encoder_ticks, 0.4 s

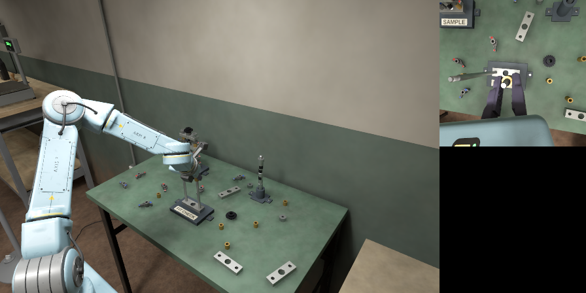R joints -52 47 -70 120 -66 -56 -77, 593 55 174, 56 15 -82, 26 -97 0, 15. Torso joints 493. Base. Camera -26 -592 767, 67 58 -47, 63 -77 -5
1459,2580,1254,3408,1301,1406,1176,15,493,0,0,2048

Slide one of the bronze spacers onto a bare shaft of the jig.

1505,2671,1333,3434,1474,1381,1060,0,494,0,0,2048
